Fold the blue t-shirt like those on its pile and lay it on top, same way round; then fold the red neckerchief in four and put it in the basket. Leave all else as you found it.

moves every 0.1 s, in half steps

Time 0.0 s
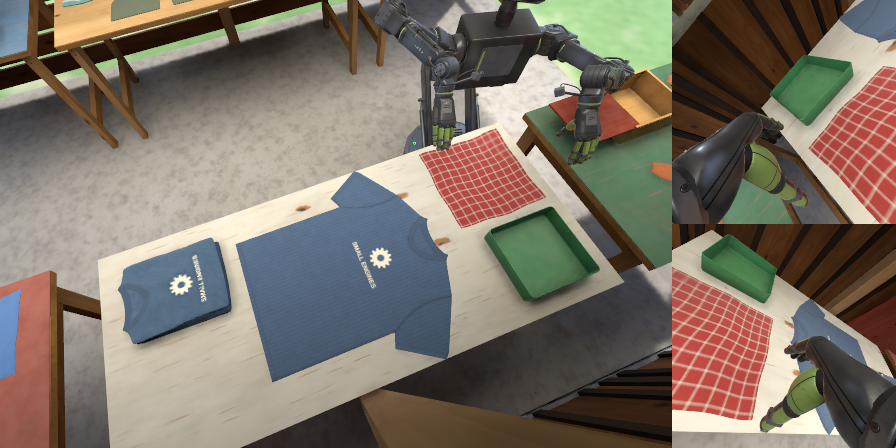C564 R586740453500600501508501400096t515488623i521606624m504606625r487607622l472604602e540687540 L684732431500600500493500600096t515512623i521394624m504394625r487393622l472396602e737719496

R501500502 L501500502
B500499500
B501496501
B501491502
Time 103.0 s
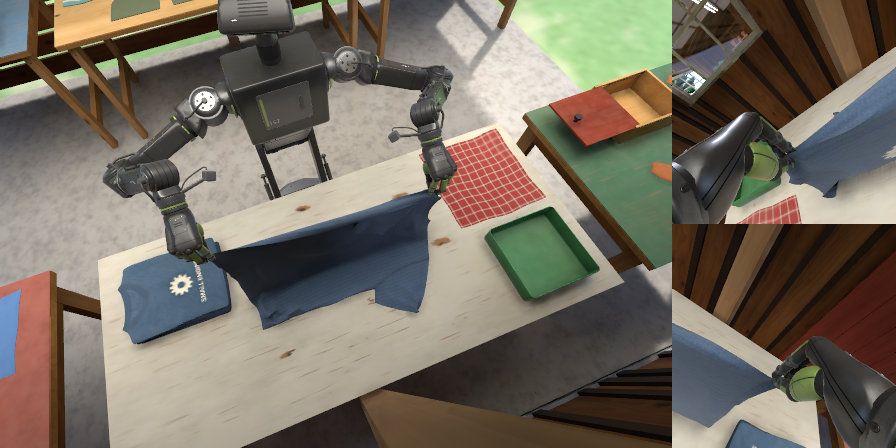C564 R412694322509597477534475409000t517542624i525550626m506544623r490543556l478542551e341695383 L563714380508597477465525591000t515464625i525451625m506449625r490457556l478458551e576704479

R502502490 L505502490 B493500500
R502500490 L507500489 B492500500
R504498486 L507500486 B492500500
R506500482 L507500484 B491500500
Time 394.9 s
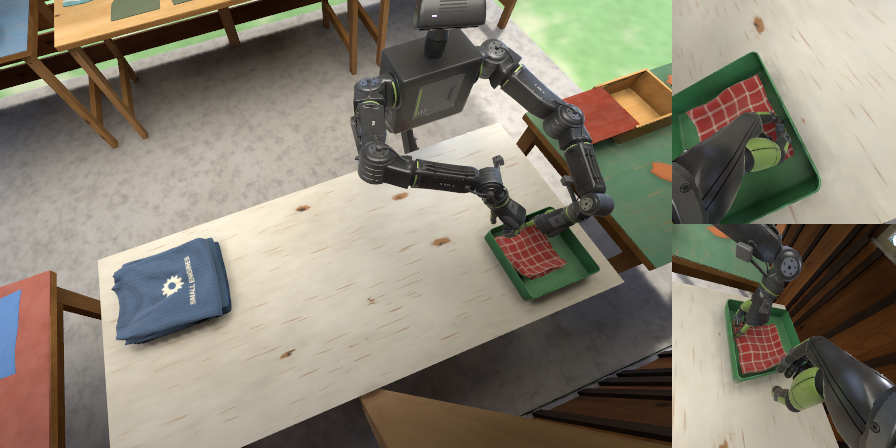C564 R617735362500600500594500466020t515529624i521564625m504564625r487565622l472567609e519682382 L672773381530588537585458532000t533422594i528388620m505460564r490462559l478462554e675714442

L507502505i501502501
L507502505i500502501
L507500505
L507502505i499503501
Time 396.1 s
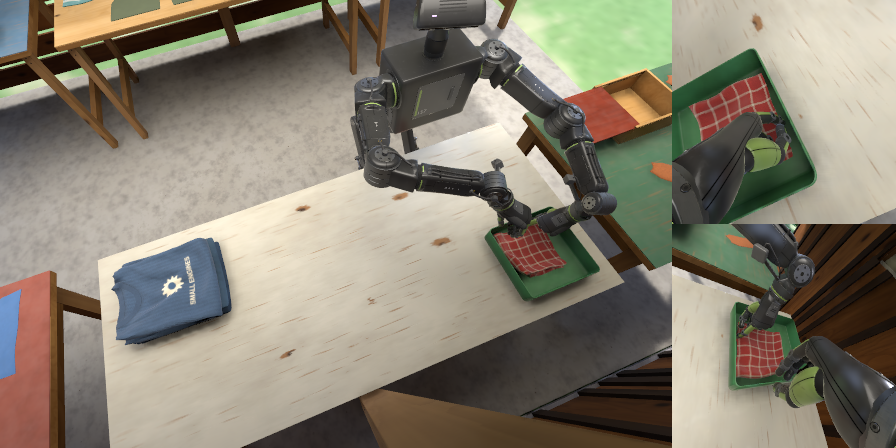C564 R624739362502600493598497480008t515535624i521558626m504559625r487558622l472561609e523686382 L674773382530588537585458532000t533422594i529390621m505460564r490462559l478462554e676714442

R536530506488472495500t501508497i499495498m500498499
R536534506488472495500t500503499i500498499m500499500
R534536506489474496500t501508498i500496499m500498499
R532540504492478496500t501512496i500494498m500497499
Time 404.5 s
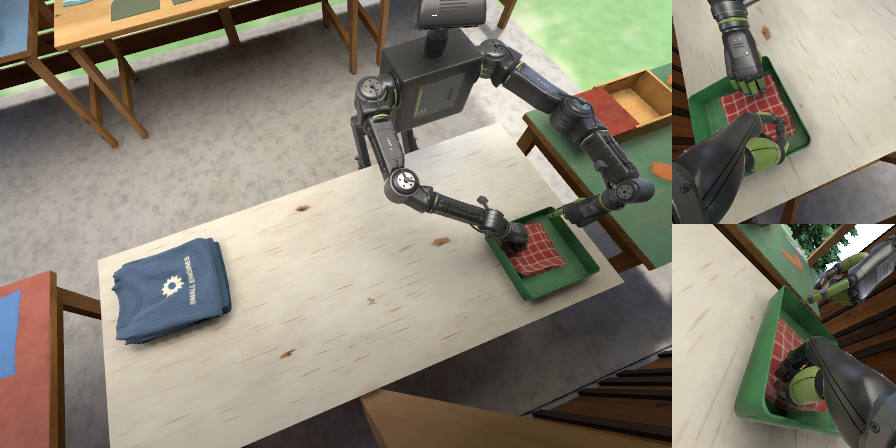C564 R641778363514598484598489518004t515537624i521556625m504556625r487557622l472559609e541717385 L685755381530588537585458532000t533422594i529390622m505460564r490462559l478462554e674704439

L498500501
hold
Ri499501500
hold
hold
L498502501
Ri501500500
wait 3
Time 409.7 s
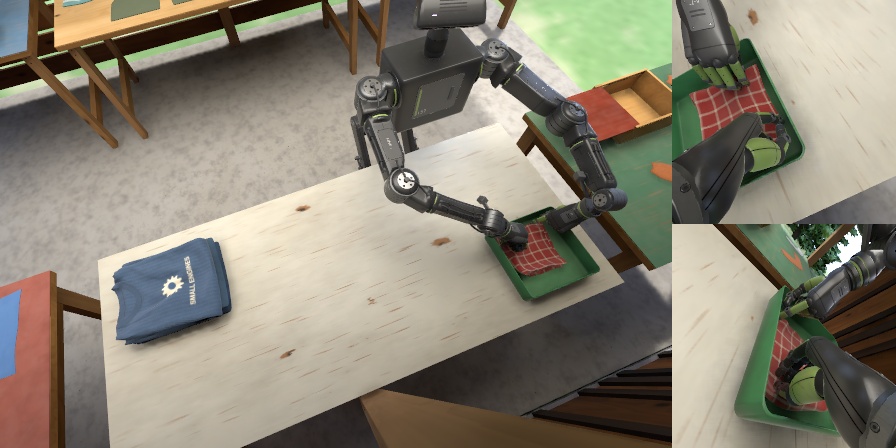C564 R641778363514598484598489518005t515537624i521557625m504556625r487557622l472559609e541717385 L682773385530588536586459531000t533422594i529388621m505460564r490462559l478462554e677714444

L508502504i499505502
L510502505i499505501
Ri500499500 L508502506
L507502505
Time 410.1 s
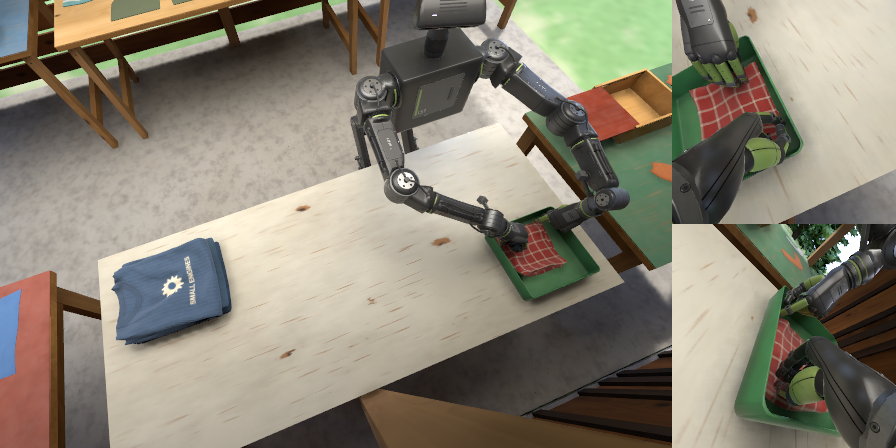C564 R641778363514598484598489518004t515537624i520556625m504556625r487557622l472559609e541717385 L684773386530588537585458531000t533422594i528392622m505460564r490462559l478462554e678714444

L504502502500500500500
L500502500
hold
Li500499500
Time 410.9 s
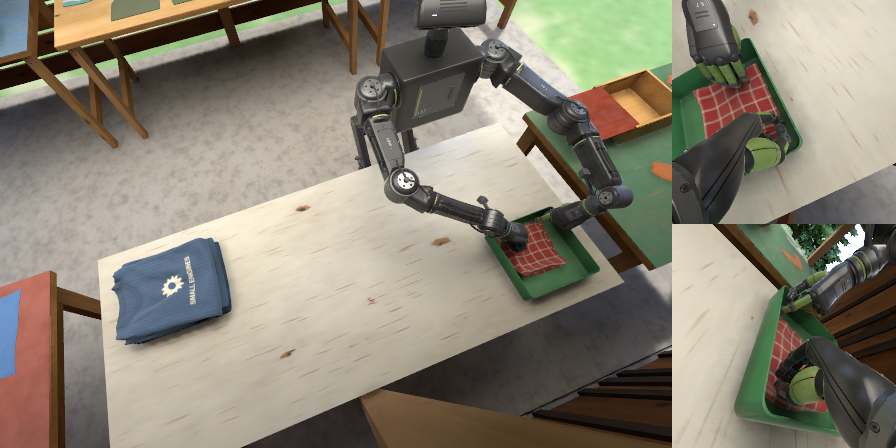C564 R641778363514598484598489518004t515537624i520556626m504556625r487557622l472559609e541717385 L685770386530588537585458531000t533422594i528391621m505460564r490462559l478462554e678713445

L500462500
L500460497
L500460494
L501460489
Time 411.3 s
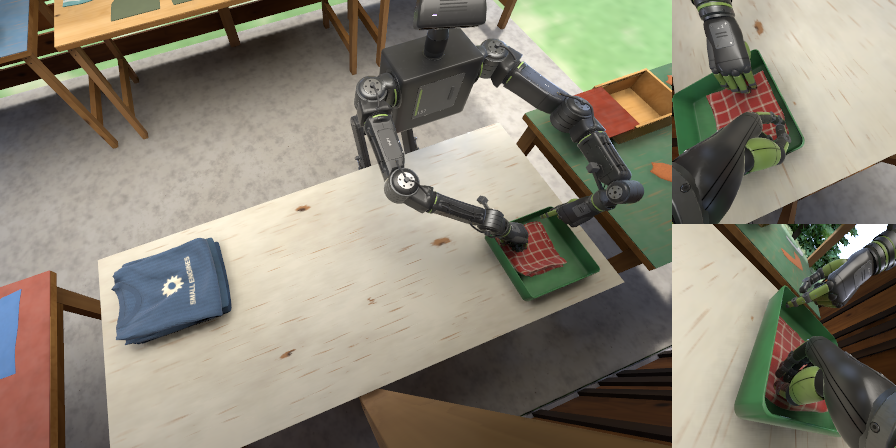C564 R641778363514598484598489518004t515537624i520556626m504556625r487557622l472559609e541717385 L685761385530588536585458531000t533422594i528390621m505460564r490462559l478462554e679709444

L503462485
L504468483
L501476486
L501486492
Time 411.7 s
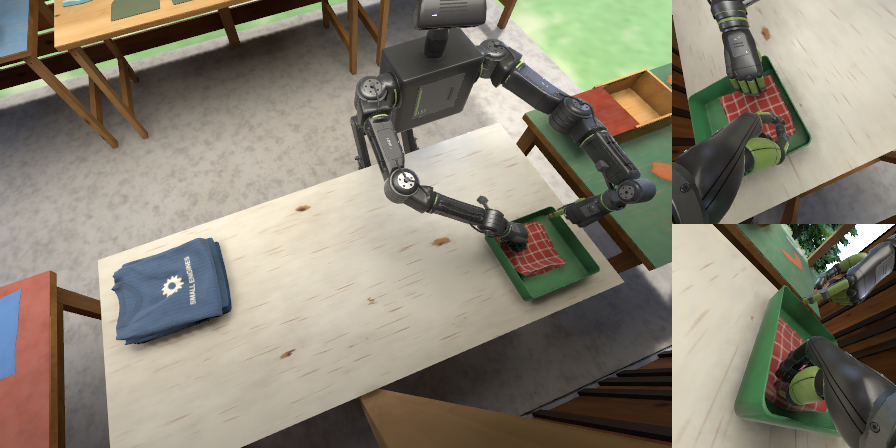C564 R641778363514598484598489518004t515537624i520556626m504556625r487557622l472559609e541717385 L686755381530588537585458531000t533422594i528390621m505460564r490462559l478462554e674704439

hold
hold
hold
R496490501 L498490501
R496470501 L498480501
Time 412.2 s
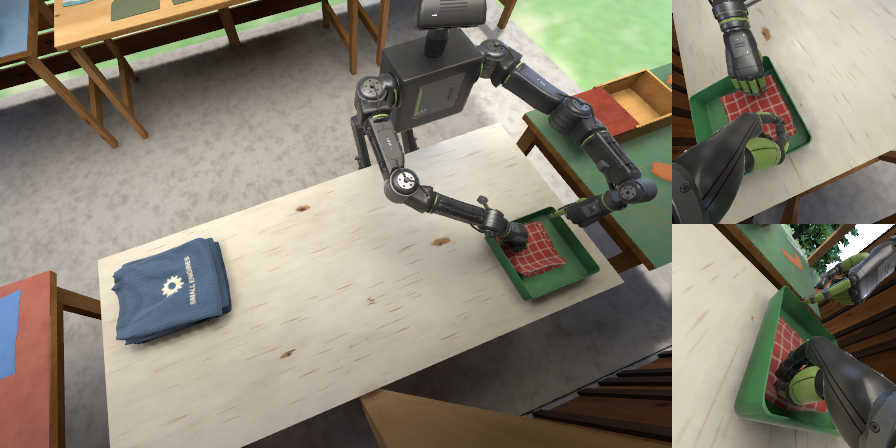C564 R640778363513598485598490518005t516536625i521556626m504556625r487557622l472559609e540716385 L686754381530588537585458531000t533422594i528390621m505460564r490462559l478462554e673703438

R498454501t500499500 L498472501
R498448501t499502499 L497470503
R497446503 L497468503
R496448501 L498468501
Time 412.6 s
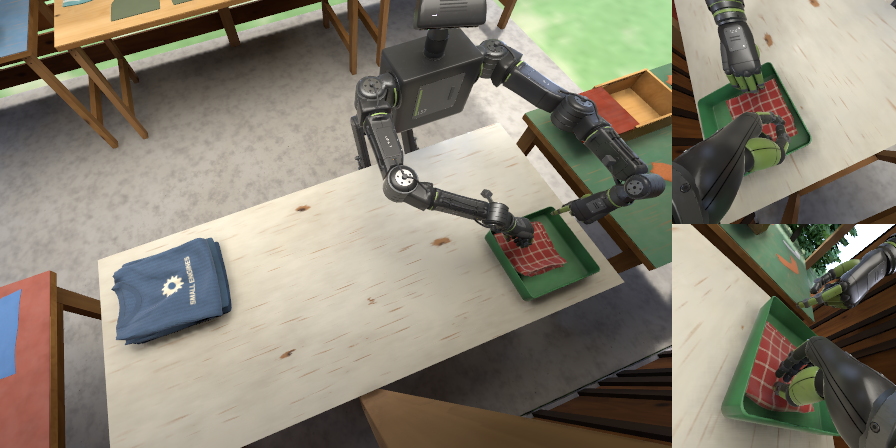C564 R640767363513598485598489518005t515536624i521556626m504556625r487557622l472559609e539710384 L686747381530588537585458531000t533422594i528390621m505460564r490462559l478462554e673700438

R494454502e495466494 L498472501
R496460501 L497476503
R497476503 L497486503
L498496501
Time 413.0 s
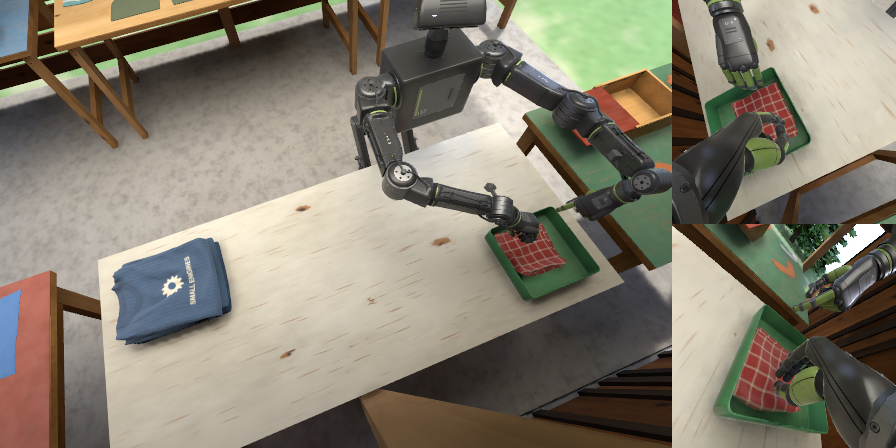C564 R640758363513598485598490518004t515537624i521556626m504556625r487557622l472559609e537705383 L686742381530588536585458531000t533422594i528390621m505460564r490462559l478462554e672698438

hold
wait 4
R498502501
hold
hold
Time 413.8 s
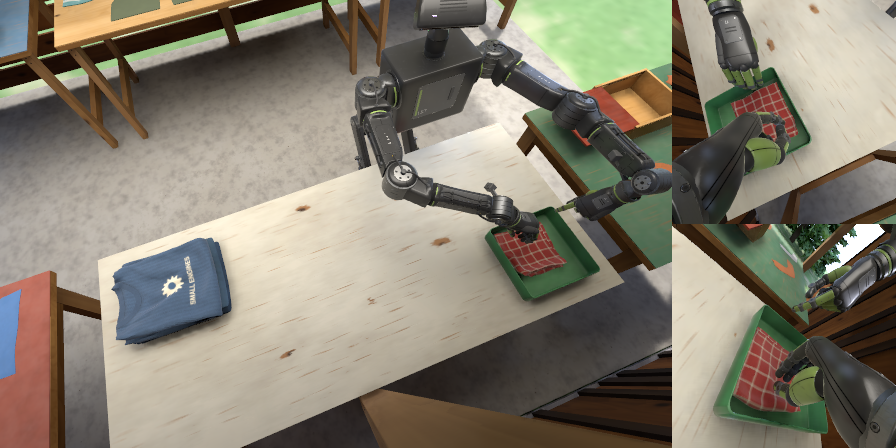C564 R640759363513598485598490518004t515537624i521556626m504556625r487557622l472559609e537705383 L686742381530588537585458531000t533422594i528390621m505460564r490462559l478462554e672698437

hold
R493492504501504502500t500488500i500513500m500512500r501508499l499511500 L497498505497496500500
R484482503504510502500t500476500i500520500m500519500r500522500l499518501 L496496508494490502500
R473468505504518502500t500466500i500528500m500532500r500529501l500530499 L496492514488484505500e549506545
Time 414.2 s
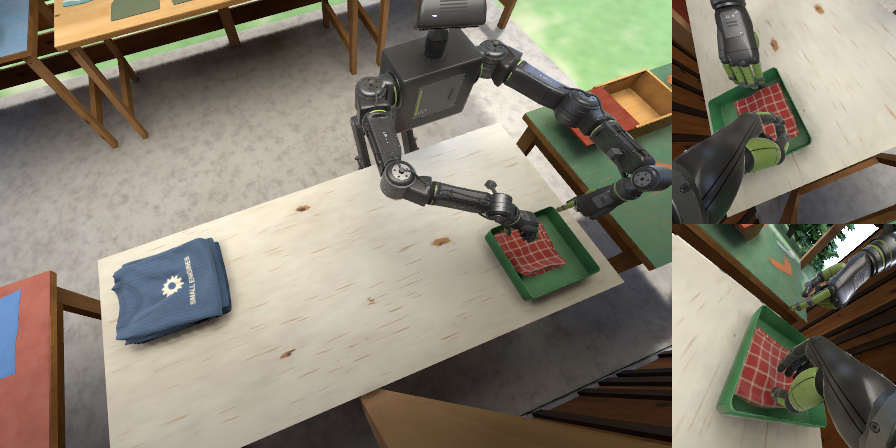C564 R637756364511598486599490512034t515522625i521570626m504570625r487570622l471573610e536703382 L686742382527590535584460536000t533422594i528390621m505460564r490462559l478462554e675698440

R464458507505522503500t500466500i500538499m500535500r500537501l501534494 L493490519485478504500e557508559
R460454508507524505500t500474499i500530499m500527501r500525500l500523494 L491488521484476506500
R459460511507524505500t500483498m500519499r500517498l501514494 L491490521484476506500
R457462511505526503500i500506498r500509498 L493488519484476506500
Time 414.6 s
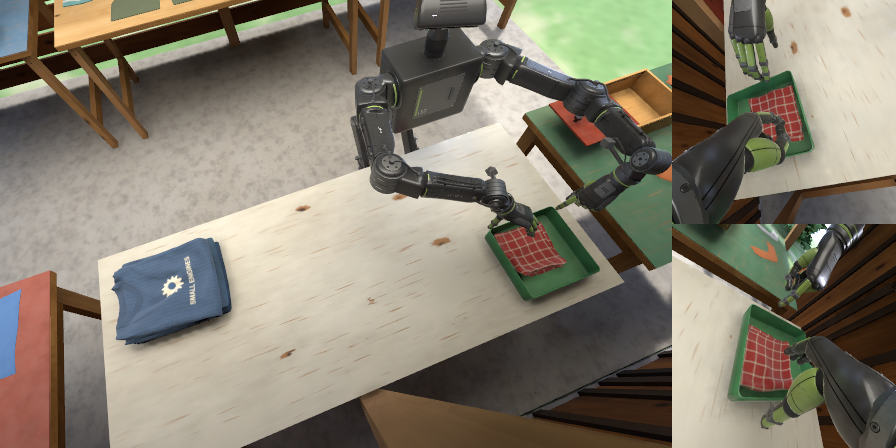C564 R629746365506599488600493493096t515489624i521604625m504604626r487602622l471603603e528693381 L684739386518594528577468555000t533422594i528390621m505460564r490462559l478462554e687701453

R458466512507526502500r500506499l501503498 L493488519484476506500
R456470513508524504500 L493488519484476506500
R455472515508526504500 L493488519484476506500
R453474519507526502500 L491490521484476506500
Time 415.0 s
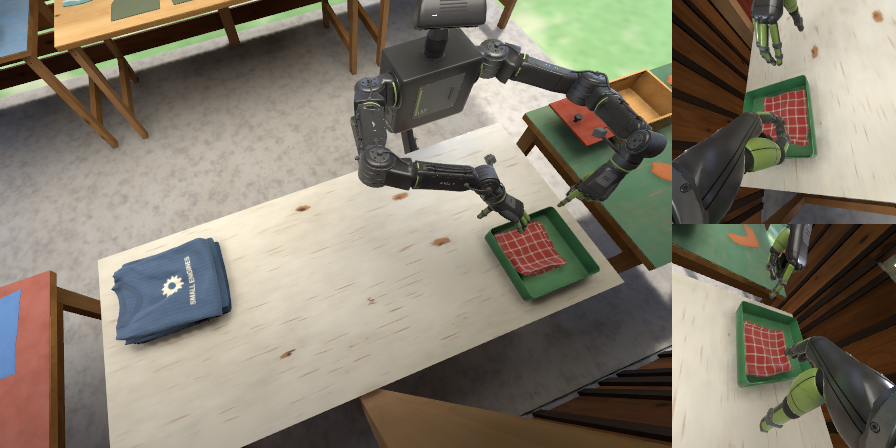C564 R619740368502600493596496474096t515488623i521603625m504607625r487607621l473602603e519685382 L682737389510598519567479572000t533422594i528390621m505460564r490462559l478462554e694703466

R453474522506526500500e462464508 L491490521482476507500
R453476522507526502500 L491488521482476507500
R451478523507526502500 L491488521484476506500
R450482524507526502500 L491490521485476504500
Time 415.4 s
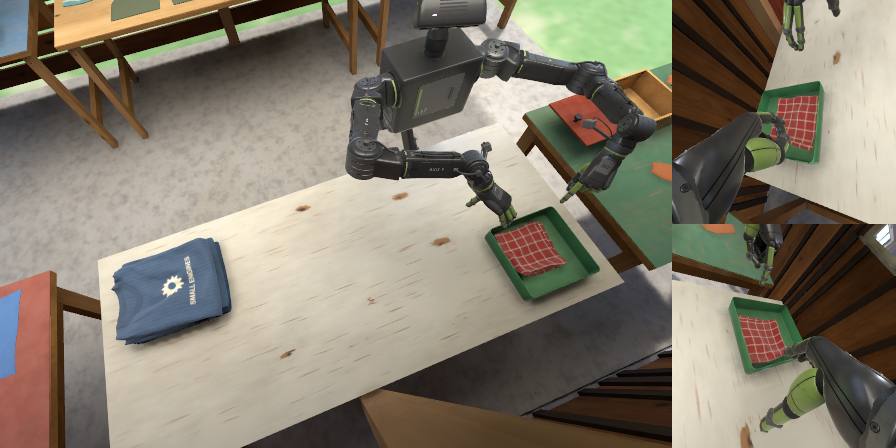C564 R608735373501600497589498455096t515488623i521603625m504607625r487607621l473602603e511679384 L681734393503600508553492585000t533422594i528390621m505460564r490462559l478462554e698705478

R451484526506526500500 L491490518485478504500
R461490522506520500500 L494492515487484503500
R474494516504514502500 L496494511491488502500
R486498509 L497498505
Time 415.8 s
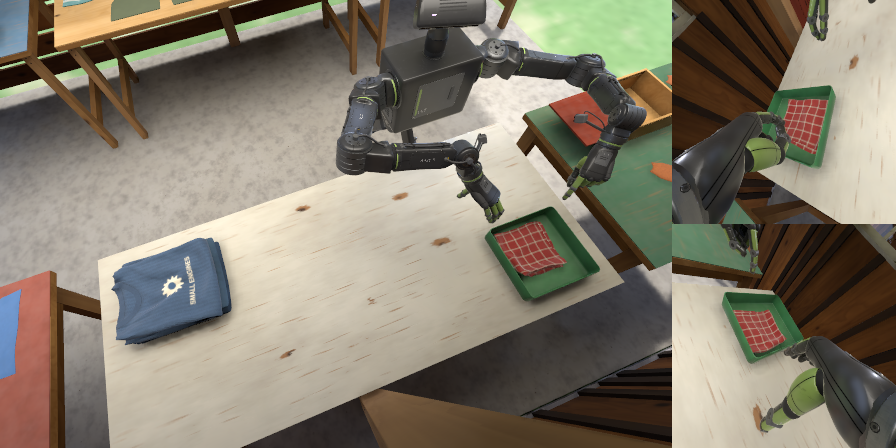C564 R601732377500600500582500443096t515488623i521602625m504607625r487607621l473602603e505676385 L679732395500600500542500591000t533422594i528390621m505460564r490462559l478462554e700705487

L497500503498498501500
hold
hold
hold
L498502501t499506509i499501501m500501504r500500501
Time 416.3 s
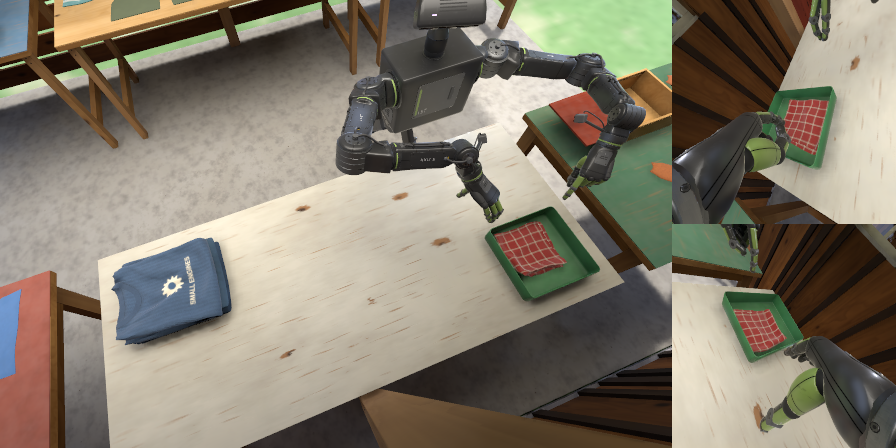C564 R601732377500600500582500443096t515488623i521602625m504607625r487607621l473602603e504676385 L679732395500600500542500591000t533422594i528390621m505460564r490462559l478462554e700705488

Lt497527524i497502502m500500524r500505511l501503505
Lt490564532i494503503m499474553r499491546l502502528
Lt487575522i494504502m499441555r497454562l498478551
Lt486561507r498434550l491441545
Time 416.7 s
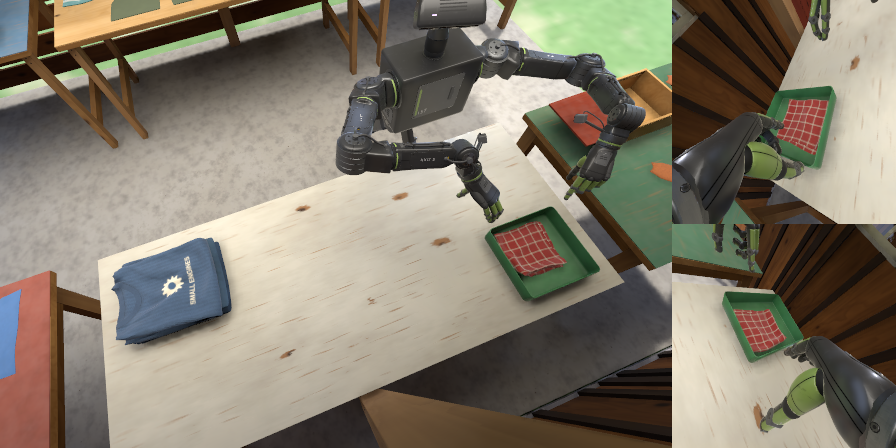C564 R601732377500600500582500443096t515488623i521602625m504607625r487607621l473602603e504676385 L679733395500600500542500591063t523487628i522395624m504424623r488442616l477457596e700705488

Lt490537496m500462510r498439519l492432520
Lm500480500l498458500
Lr500486497l500482493
Ll501494497
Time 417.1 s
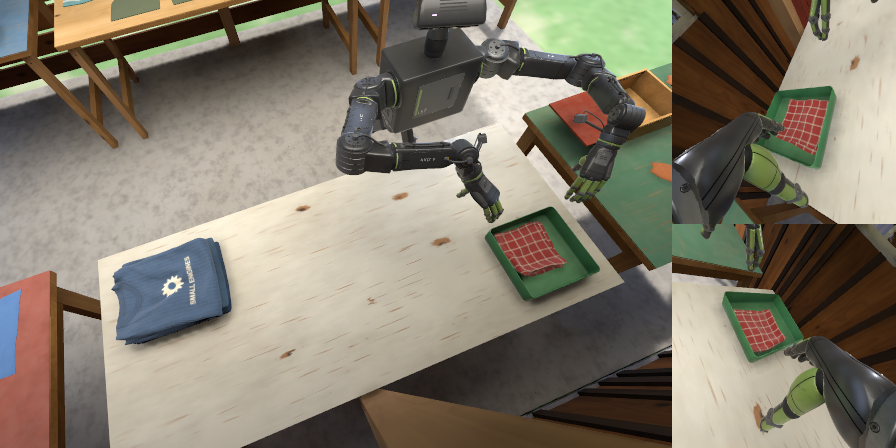C564 R601732377500600500582500443096t515488623i521602625m504607625r487607621l473602603e504676385 L679733395500600500542500591096t515512623i521397625m504394626r487395622l472399604e700705488

Ll500495497
Ll500498499
hold
hold
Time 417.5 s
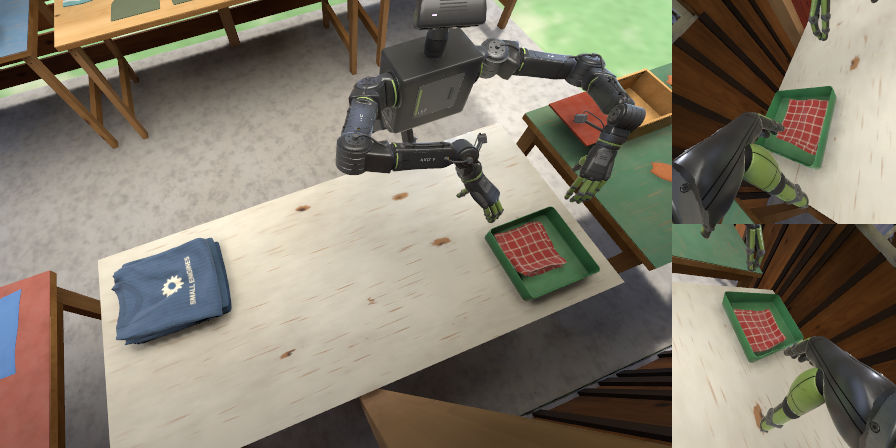C564 R601732377500600500582500443096t515488623i521602625m504607625r487607621l473602603e504676385 L679733395500600500542500591096t515512623i521397625m504393626r488393622l472398603e700705488

hold
Ll500498499
hold
hold
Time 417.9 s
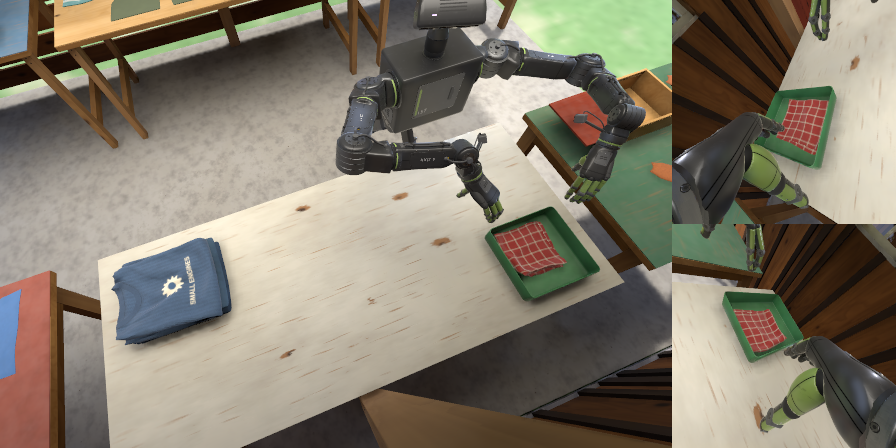C564 R601732377500600500582500443096t515488623i521602625m504607625r487607621l473602603e504676385 L679733395500600500542500591096t515512623i521397625m504393626r488393622l472396602e700705488

hold
hold
hold
hold
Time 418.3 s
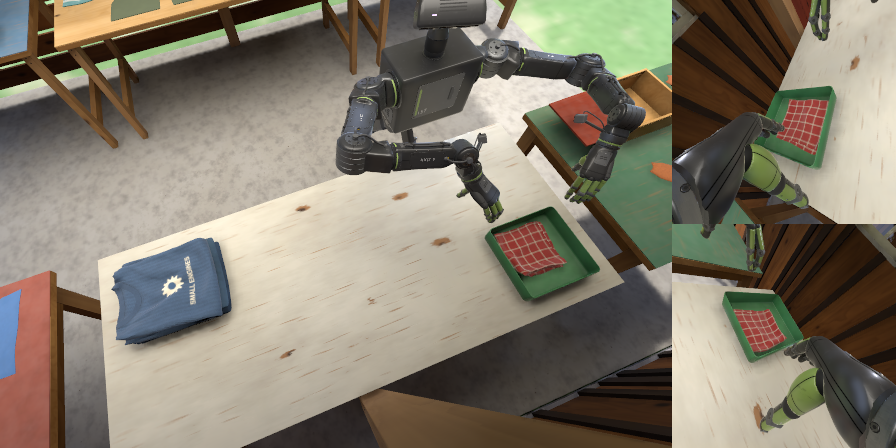C564 R601732377500600500582500443096t515488623i521602625m504607625r487607621l473602603e504676385 L679733395500600500542500591096t515513623i521397625m504393626r488393622l472396602e700705488

done
